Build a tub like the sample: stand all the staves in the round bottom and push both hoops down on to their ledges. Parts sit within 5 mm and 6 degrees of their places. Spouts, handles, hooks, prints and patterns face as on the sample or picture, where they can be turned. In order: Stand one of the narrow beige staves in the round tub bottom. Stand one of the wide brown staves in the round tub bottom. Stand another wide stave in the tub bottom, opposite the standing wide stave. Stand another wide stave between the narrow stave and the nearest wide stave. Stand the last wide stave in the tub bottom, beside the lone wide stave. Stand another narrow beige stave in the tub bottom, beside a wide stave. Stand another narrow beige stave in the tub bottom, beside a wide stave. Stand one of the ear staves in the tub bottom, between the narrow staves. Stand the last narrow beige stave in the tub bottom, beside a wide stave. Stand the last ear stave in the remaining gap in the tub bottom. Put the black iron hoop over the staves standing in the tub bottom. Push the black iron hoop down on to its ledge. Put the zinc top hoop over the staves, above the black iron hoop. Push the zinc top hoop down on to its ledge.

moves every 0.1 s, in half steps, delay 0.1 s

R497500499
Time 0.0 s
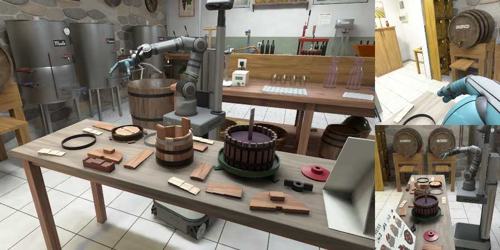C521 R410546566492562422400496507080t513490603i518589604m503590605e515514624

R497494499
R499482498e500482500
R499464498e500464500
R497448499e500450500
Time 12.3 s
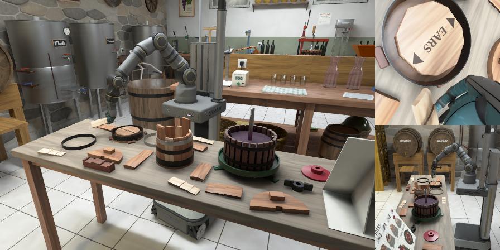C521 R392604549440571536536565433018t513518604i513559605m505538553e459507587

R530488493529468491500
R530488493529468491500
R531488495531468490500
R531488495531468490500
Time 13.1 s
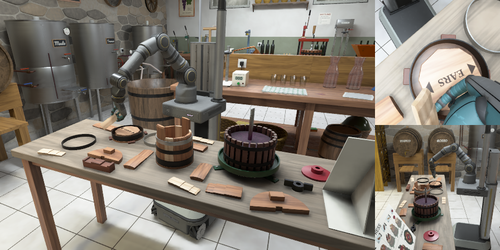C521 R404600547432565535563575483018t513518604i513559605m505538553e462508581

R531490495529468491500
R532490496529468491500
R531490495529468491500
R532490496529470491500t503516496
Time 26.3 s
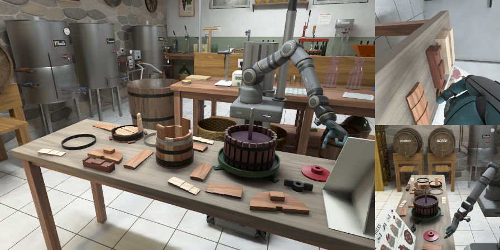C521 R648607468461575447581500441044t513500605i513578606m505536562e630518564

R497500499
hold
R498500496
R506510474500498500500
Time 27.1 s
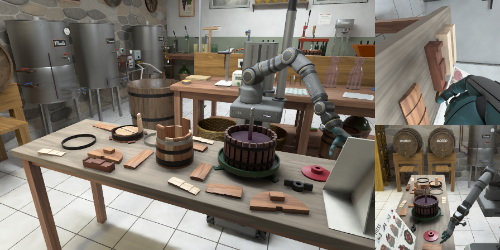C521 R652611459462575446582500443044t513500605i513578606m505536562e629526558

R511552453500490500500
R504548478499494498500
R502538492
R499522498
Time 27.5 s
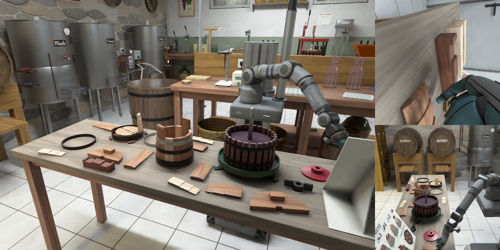C521 R654621448466575443586500449044t513500605i513578606m505536562e625540549

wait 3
Rt500502500i500498500
Rt500504500i500496500
Rt500504500
Rt500504500i500496500
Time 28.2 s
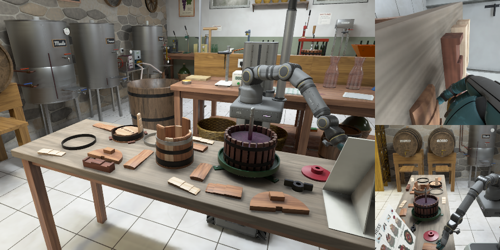C521 R655623448467575443586500450040t513503605i513575606m505536562e624542548

Rt500504500i500496500
Rt500504500i500496500
Ri500496500
R498498501t500503500i500496500
Rt500501500i500499500
Rt500507500i500493500m500500498
Rt501514499i501486499m500500497
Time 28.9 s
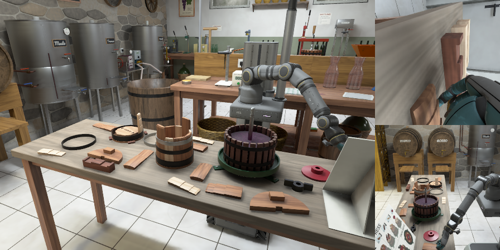C521 R655623448467575443586500450032t513508605i513570606m505537562e624542548

Rt501516498i501484498
Rt500518498i501483498m500500497
Ri501483497m500500497
hold
Rm500500497
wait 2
R493466504t501518498m500500498
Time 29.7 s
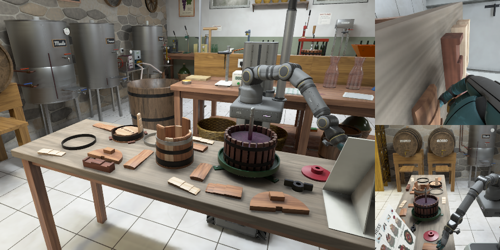C521 R655623448467575443586500450031t513509605i513568605m505537556e624542548

R483434507501502497500
R462412514505508488500
R442410522511516478500m500501498
R425410529513522473500
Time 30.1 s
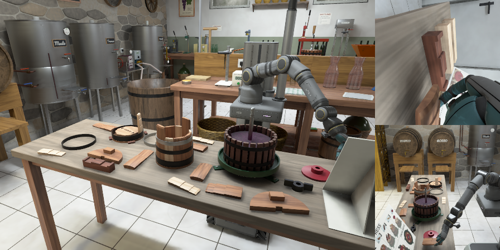C521 R650612450468577445585497447031t513509605i513568605m505537554e621533549

R414410535513522470500
R409414538512522471500
R405416538512522471500
R404420541512522471500
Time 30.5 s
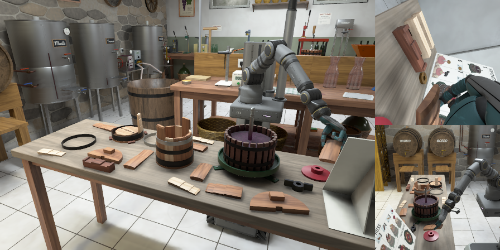C521 R635596456477586455575487435031t513509605i513568605m505538553e605516554

R399424541511522469500
R398428543511524469500
R397430544511524469500
R395432545511526469500
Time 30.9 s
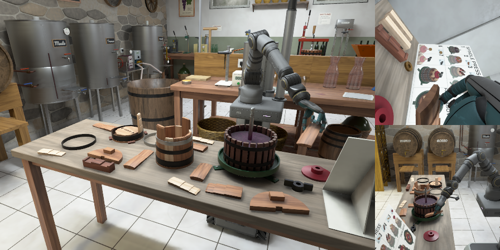C521 R617582464488593464561478424031t513509605i513568605m505538552e587505563

R393434546511526469500
R391438547509526470500e443478576
R390442548508526468500
R390446548508528468500
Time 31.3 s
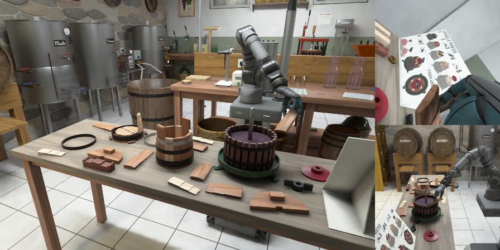C521 R598570473500596471543473414031t513509605i513568605m505538552e573500577

R389448551507530467500
R389450551508532468500
R387454552508532468500
R389458551506532469500
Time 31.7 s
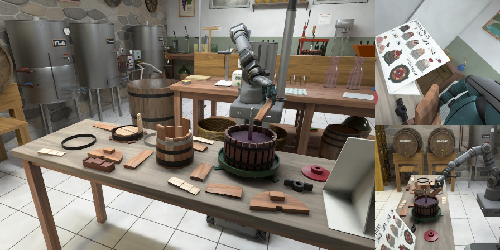C521 R578561483515595474519471406031t513509605i513568605m505538552e567498591

R390464553503532469500
R391466554503534471500
R391470554503534471500
R391474554504534473500
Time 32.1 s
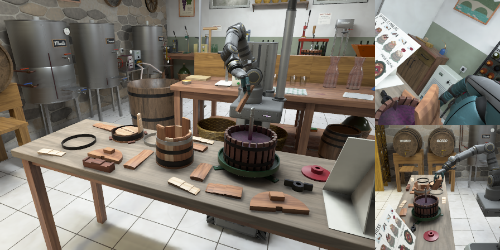C521 R560555491526592472496472404031t513509605i513568605m505538552e566497601

R389478555502536474500
R390482557502536474500
R390484557500536475500
R388488558499538478500
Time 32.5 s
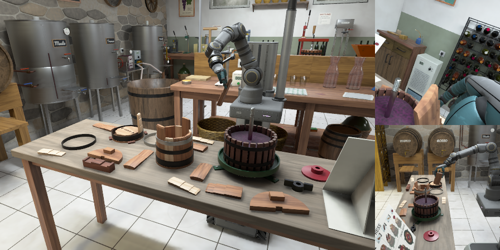C521 R537550503536587466467477408031t513509605i513568605m505538552e567496607

R388492558500538479500
R391498559500540479500
R389500560499540482500
R389506560498540483500
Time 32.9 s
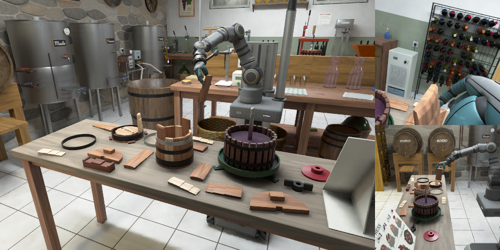C521 R517548514538581456442484420031t513509605i513568605m505538552e565497610

R390508562499540485500
R390514562499542485500
R390518562498542488500
R392522561497542490500
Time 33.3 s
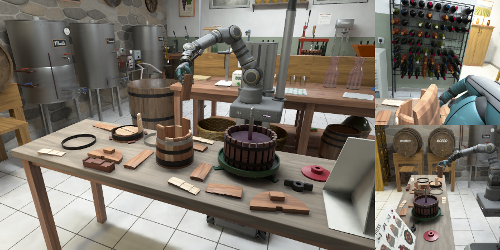C521 R495550525533577445422490438031t513509605i513568605m505538552e561500612

R394526560498540492500
R395530559498540492500
R397536558499540494500
R397542558497542495500
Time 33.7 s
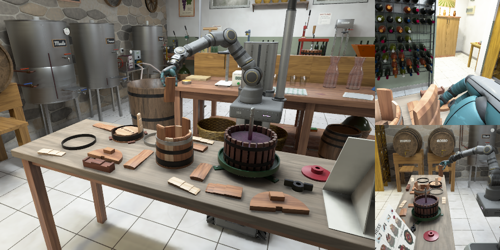C521 R475555536523574437408495461031t513509605i513568605m505538552e555504613

R399546557498540496500
R402550555498540496500
R404554554498538496500
R406560553498538496500
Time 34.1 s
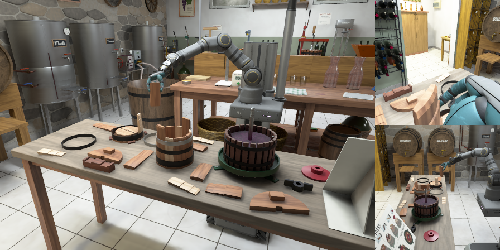C521 R455564547508573432401498486031t513509605i513568605m505538552e548510613

R407566550499538498500
R411570546500540500500
R415574541500540500500
R427572533498538501500
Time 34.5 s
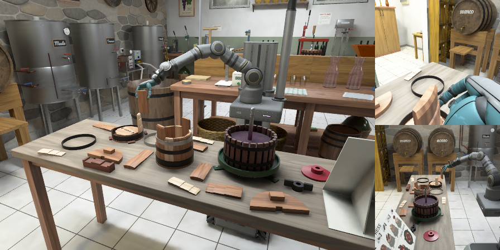C521 R438577556492572431401499511031t513509605i513568605m505538552e540520609

R440568523498536501500
R457554509499532498500
R473540496500526500500
R487520493500516500500
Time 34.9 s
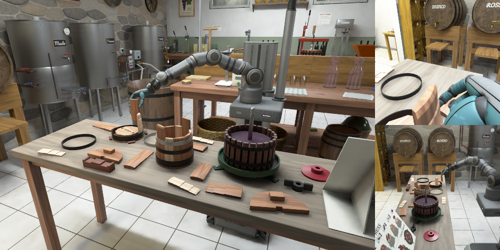C521 R426589561478571433405501532031t513509605i513568605m505538552e534530602

R497508495
hold
hold
hold
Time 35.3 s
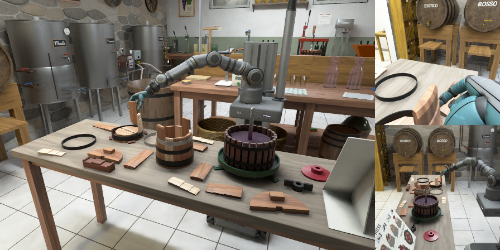C521 R425591560475571434407501536031t513509605i513568605m505538552e534532598

hold
hold
R502498499
R504498498
hold
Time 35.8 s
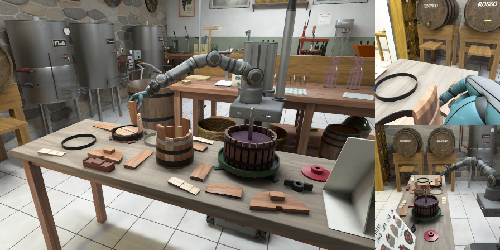C521 R425591560475571435407500536031t513509605i513568605m505538552e534531598

hold
hold
R499510498496500502500
R498520496494502506500
R497522499
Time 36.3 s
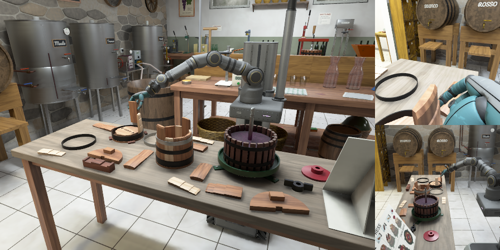C521 R426591559475571434407500536031t513509605i513568605m505538552e534531599

R499518498
R501518497
R500518500
R501520502
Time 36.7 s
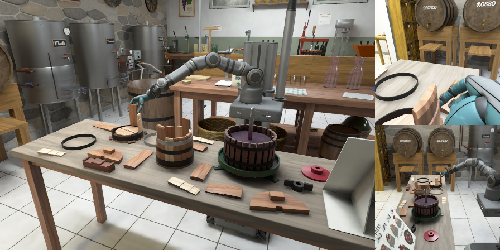C521 R425595559472569433407499537031t513509605i513568605m505538552e533534601

R501522502
R502522499
R502520499
R501518497
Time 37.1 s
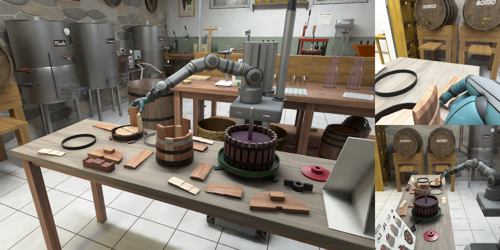C521 R425599559472569433407499537031t513509605i513568605m505538552e532537602

R500516500
hold
hold
hold
